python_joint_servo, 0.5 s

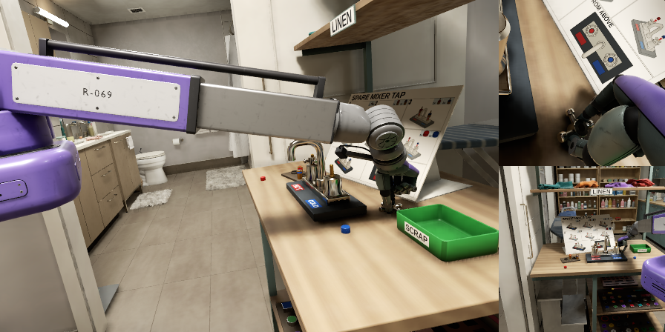R joints 25 75 217 34 -54 -63, 759 -229 15, 0 0 -100, 92 39 0, 0, tips 15 35 121, 15 67 123, 7 33 70, -8 29 64, -17 31 56. Torso joints 692. Base. Camera 180 -666 304, 45 87 -22, 87 -48 -13
arm.servo_j([0.438, 1.317, 0.217, 0.587, -0.940, -1.097])
arm.gripper.move(0.000)
arm.move_thumb(0.015, 0.035, 0.121)
arm.move_index(0.015, 0.067, 0.123)
arm.move_middle(0.007, 0.033, 0.070)
arm.move_ring(-0.008, 0.029, 0.064)
arm.move_little(-0.017, 0.031, 0.056)
torso.move(0.692)
base.move(0.000, 0.000, 0.000)

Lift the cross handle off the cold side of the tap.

arm.servo_j([0.436, 1.315, 0.217, 0.586, -0.936, -1.096])
arm.gripper.move(0.008)
arm.move_thumb(0.015, 0.029, 0.121)
arm.move_index(0.016, 0.073, 0.123)
